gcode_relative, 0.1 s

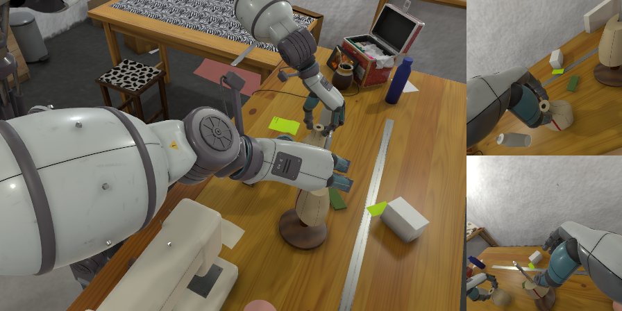R 707 -127 1166, 20 73 -65, 97 -26 0, 64, tips 21 16 153, 30 100 154, 6 100 154. L 749 268 931, 1 0 -100, -97 25 -1, 28, tips 21 -30 154, 30 -79 155, 5 -77 155. Base. Camera 657 -584 1602, -14 70 -70, 97 23 3

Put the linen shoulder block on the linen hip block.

T1 G91 G1 X0.0 Y0.0 Z0.0 A0.0 B0.0 C0.0 S64.2
T2 G91 G1 X0.1 Y-0.1 Z0.4 A0.0 B0.0 C0.0 S11.8
T2 M100 (middle) 0.9 1.0 -0.4
